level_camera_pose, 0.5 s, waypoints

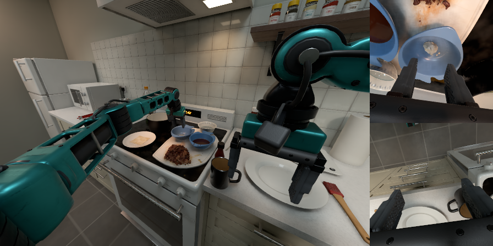R 147 195 177, 0 100 0, -86 0 51, 94. L -33 294 668, 15 92 36, -93 0 37, 45. Camera 1331, 0 39 92, 100 0 0
R537549294500600500414500551094 L492574417515592536407500537045

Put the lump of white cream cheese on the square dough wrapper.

L496585426521585548408502538045
